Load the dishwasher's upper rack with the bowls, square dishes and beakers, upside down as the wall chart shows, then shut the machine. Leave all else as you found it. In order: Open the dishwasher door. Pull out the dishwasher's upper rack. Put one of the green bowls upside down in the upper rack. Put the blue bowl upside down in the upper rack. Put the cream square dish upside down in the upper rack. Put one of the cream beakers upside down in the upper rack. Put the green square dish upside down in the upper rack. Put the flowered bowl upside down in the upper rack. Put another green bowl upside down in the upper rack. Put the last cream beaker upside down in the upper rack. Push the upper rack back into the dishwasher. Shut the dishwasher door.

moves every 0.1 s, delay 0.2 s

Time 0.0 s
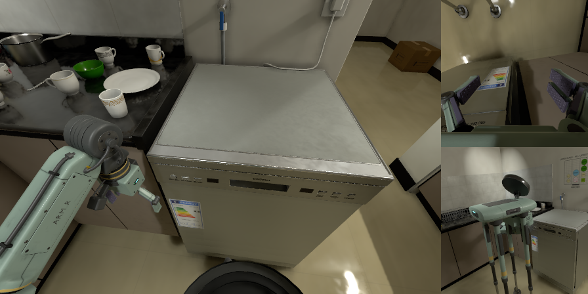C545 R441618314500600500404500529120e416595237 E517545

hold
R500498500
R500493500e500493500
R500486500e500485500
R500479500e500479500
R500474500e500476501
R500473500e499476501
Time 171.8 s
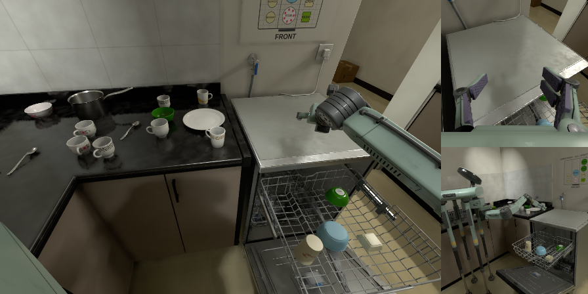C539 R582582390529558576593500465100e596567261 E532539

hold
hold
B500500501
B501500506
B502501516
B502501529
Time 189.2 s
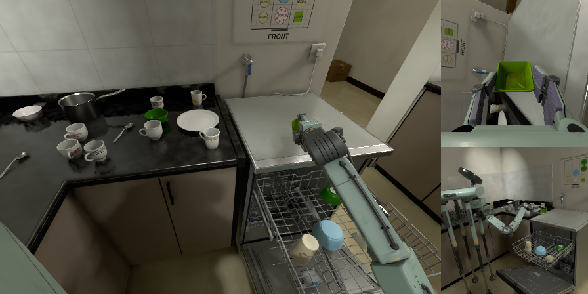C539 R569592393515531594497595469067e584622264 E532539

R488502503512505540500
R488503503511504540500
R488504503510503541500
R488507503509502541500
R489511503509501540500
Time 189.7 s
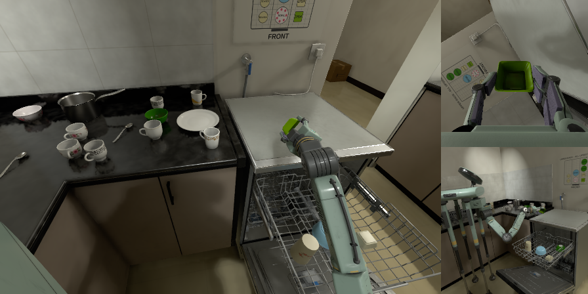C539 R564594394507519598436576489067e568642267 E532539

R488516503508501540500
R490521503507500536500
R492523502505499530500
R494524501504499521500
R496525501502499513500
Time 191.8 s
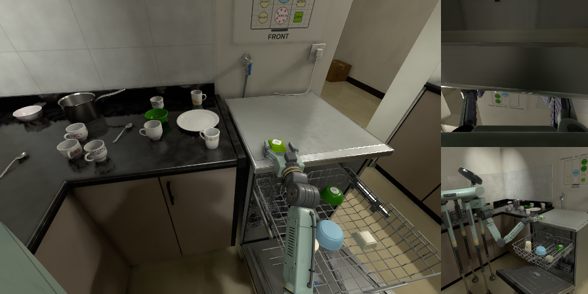C539 R556615396496503600400500496087e541661261 E532539

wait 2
R500497499499500498492
R500492498499500494500
R500483497498499486500
R500477496496497478500
R500474495495495469500
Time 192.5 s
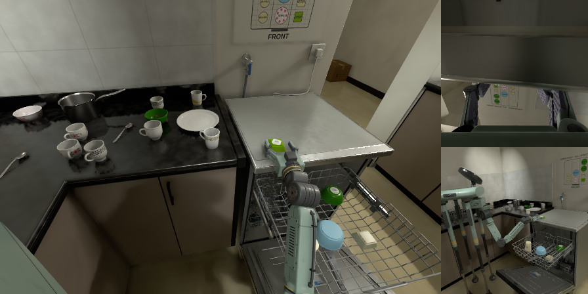C539 R556613396496505600400506496079e544660262 E532539

R500477495494493463500
R500482497493491458500e549466503
R500488498492488454500e552460500
R500494499492487454500e547457500
R500495499492487454500e543455500
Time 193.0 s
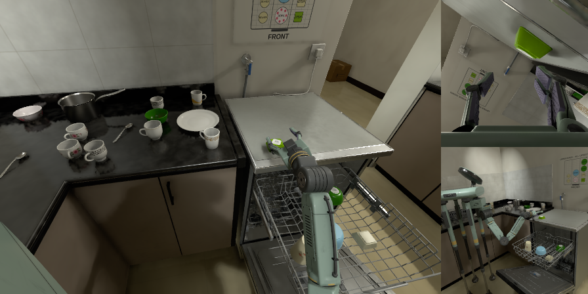C539 R556601394491522597432570478079e566645264 E532539

R500495499493486453500e540451500
R500495499493485455500
R501496500493483455500
R500498500493480457500
R500500500493476457500
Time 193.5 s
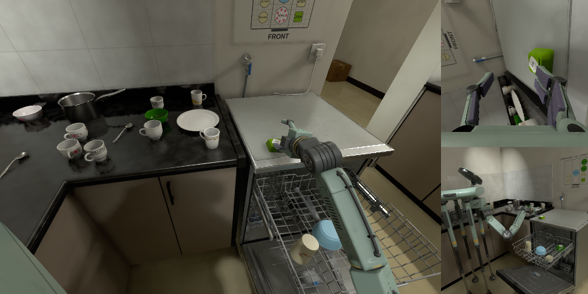C539 R557599393493540592504592461079e586619264 E532539

R500502500493474460500
R500502501492472459500
R500503501492472460500
R500502501492473461500
R499502500493476465500
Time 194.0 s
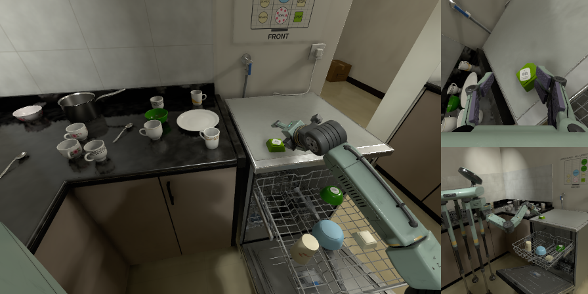C539 R556599394491558581581552472079e594592266 E532539

R499501500495480471500
R501502500496486480500
R501501501497492488500
hold
hold
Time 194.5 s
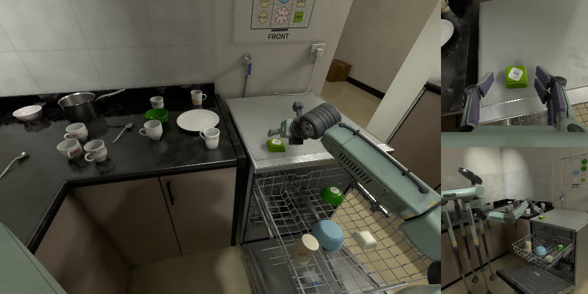C539 R557600394497569572600502502079e594579269 E532539

hold
R500504502
R500509505500499500500
R500515509e498504506
R500519512500499500500
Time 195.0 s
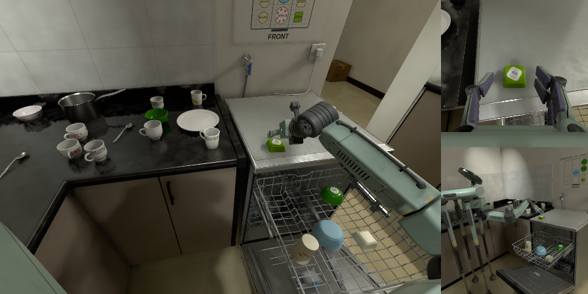C539 R557603395497570572600500504079e594580270 E532539

R499521513
R499521513
R500518510
R500513507501500500477
R500507504
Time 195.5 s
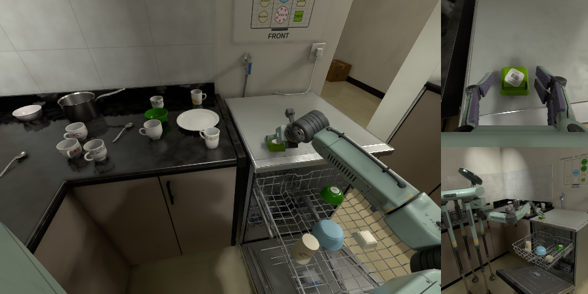C539 R556612401496570572600500505079e592584275 E532539

R499503502
hold
R500501500
hold
hold
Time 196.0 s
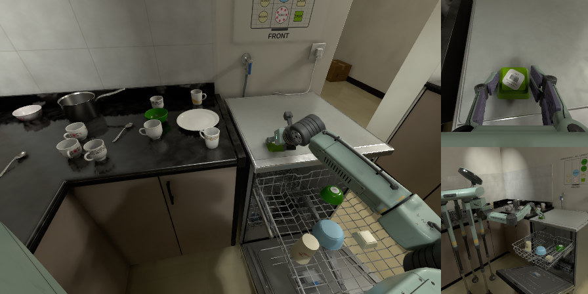C539 R556614402496569572600500505060e592585275 E532539

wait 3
R500499500
R500495500
R500490500
R500485500
R500483500
R500484500
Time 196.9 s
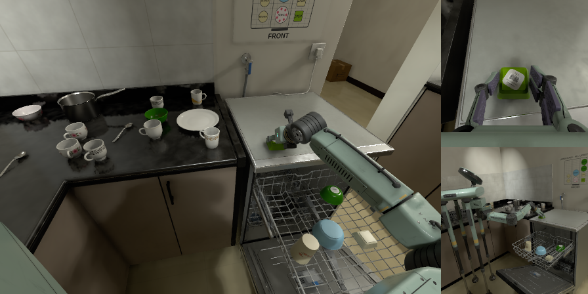C539 R556609402496569572600500505060e592584275 E532539

R500488500
hold
hold
R500500500
hold
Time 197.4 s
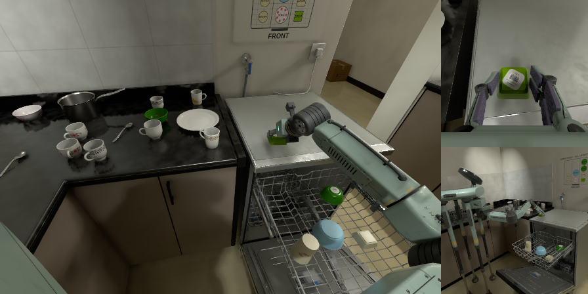C539 R556605402496569572600500505060e592581276 E532539

R501500499
R504500495500501500500
R508500488500504500500
R515501477500508500500e509497479
R521502467499510500500e509497471
R527502459499513500500e510499463
R530502455500514500500e509500458
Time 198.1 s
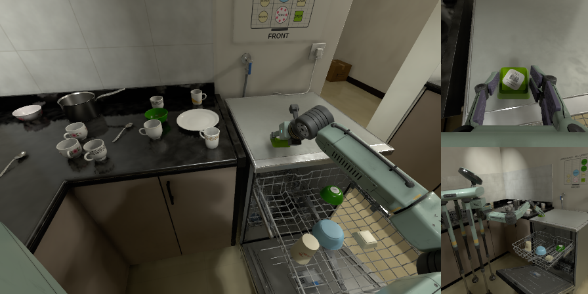C539 R562606393504569572600500495060e595581267 E532539

R531503452500515500500
R531503453499515500500
R531504453499516500500
R531503453499516500500
R532505454499516500500
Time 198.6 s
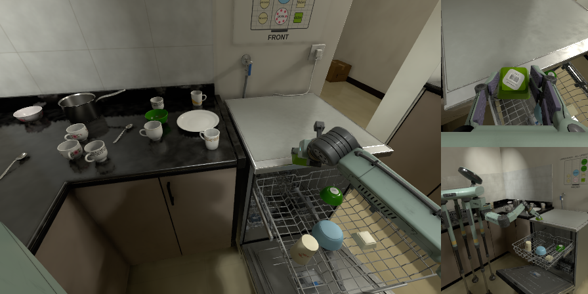C539 R577608371521569569596500471060e598583245 E532539

R533509457499515501500
R536516462500516500500
R537521468500517500500
R540526472500518500500
R541530474499518500500
